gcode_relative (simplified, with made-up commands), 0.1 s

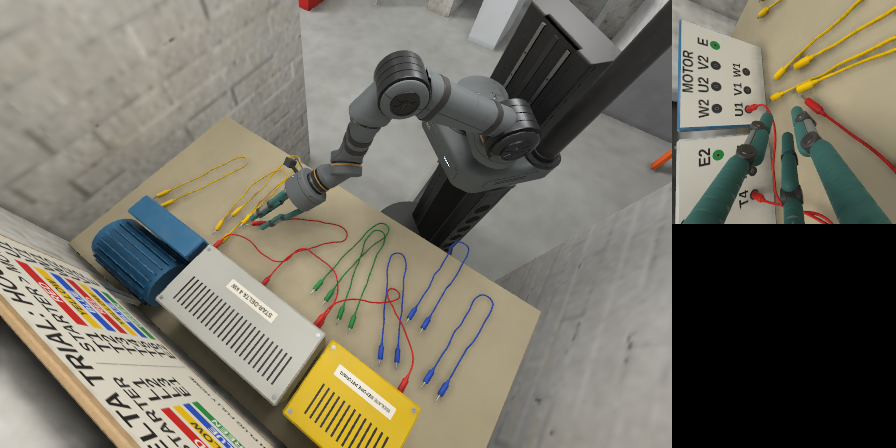R 674 91 70, 82 2 -58, -27 -87 -41, 30. Base. Camera 586 518 831, -13 -43 -90, -97 25 3

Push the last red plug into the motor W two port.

G91 G1 X1.9 Y-6.0 Z-11.5 A0.0 B0.0 C-0.2 S29.7
